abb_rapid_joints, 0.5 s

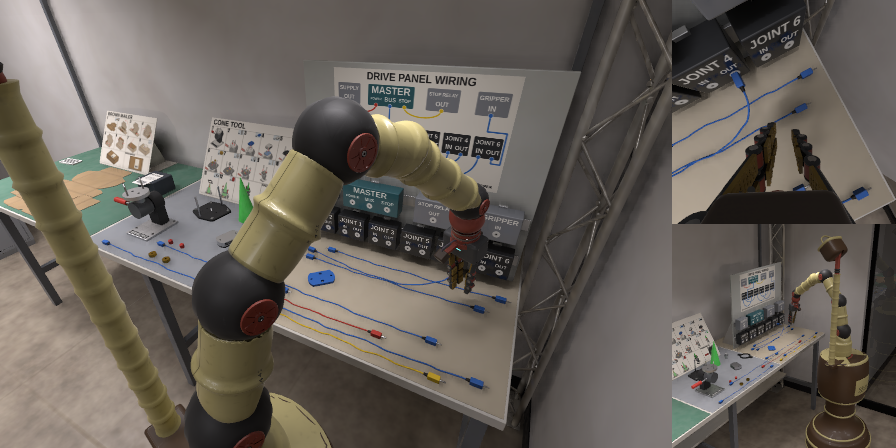R joints 9 15 20 92 1 41 2, 662 -96 105, 21 -3 -98, -19 -98 -1, 24. Torso joints 103. Base. Camera -60 -323 736, 62 58 -54, 67 -74 -3
MoveAbsJ [8.9,14.9,19.9,91.6,0.6,41.3,1.5], vmax, fine, tool0;
g_MoveTo 23.8;
Set_torso [102.7];
Set_base [0.0,0.0,0.0];

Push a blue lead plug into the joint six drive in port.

MoveAbsJ [11.5,18.1,19.6,87.9,-6.4,42.9,36.5], vmax, fine, tool0;
